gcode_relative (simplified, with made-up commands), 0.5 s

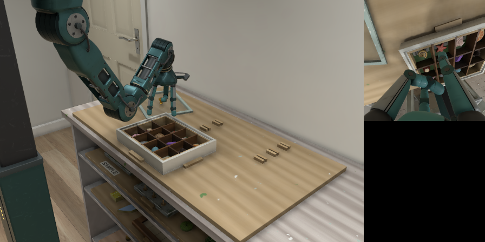R 471 121 111, -16 -16 -97, -68 -70 23, 74, tips 0 29 107, 39 23 164, -53 31 162. Base. Camera -258 -938 694, 54 71 -45, 79 -61 -1

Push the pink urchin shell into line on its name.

G91 G1 X-10.8 Y1.0 Z33.0 A5.7 B-6.1 C-0.3 S92.5
M100 (index) 2.3 1.3 -0.2
M100 (middle) -16.3 9.8 -7.1
